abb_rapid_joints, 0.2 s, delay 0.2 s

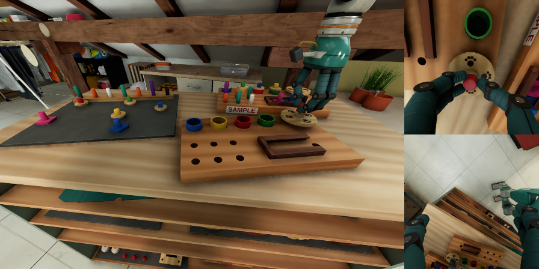R joints 94 89 -50 117 115 -107 -112, 360 -294 335, 0 0 -100, -98 21 0, 126, tips 0 -75 146, 12 74 147, -12 74 147. L joints 88 33 -67 57 -98 88 93, 598 124 87, 0 0 -100, 61 79 0, 15, tips 0 16 146, 12 -15 147, -12 -17 147. Torso joints 471. Base. Head 46 36. Camera 169 63 237, 56 58 -59, 72 -70 0
T_ROB_R: MoveAbsJ [93.7,88.9,-49.9,117.0,115.4,-106.5,-111.9], vmax, fine, tool0;
T_ROB_R: g_MoveTo 126.1;
T_ROB_R: Set_thumb [0.0,-74.9,145.6];
T_ROB_R: Set_index [11.5,73.6,146.7];
T_ROB_R: Set_middle [-11.5,73.6,146.7];
T_ROB_L: MoveAbsJ [87.9,33.1,-67.1,56.9,-98.2,87.8,93.0], vmax, fine, tool0;
T_ROB_L: g_MoveTo 14.8;
T_ROB_L: Set_thumb [0.0,16.2,146.1];
T_ROB_L: Set_index [11.5,-14.8,147.0];
T_ROB_L: Set_middle [-11.5,-16.6,146.7];
Set_torso [471.0];
Set_base [0.0,0.0,0.0];
Set_head [45.8,35.9];

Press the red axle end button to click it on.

T_ROB_R: MoveAbsJ [93.7,89.0,-49.9,117.1,115.4,-106.5,-111.9], vmax, fine, tool0;
T_ROB_L: MoveAbsJ [88.1,33.3,-67.0,57.2,-98.1,88.1,93.1], vmax, fine, tool0;
T_ROB_L: g_MoveTo 11.4;
T_ROB_L: Set_thumb [0.0,14.9,145.8];
T_ROB_L: Set_index [11.5,-13.5,146.4];
T_ROB_L: Set_middle [-11.5,-15.2,146.1];
Set_base [-0.1,0.0,0.0];
Set_head [45.7,35.9];
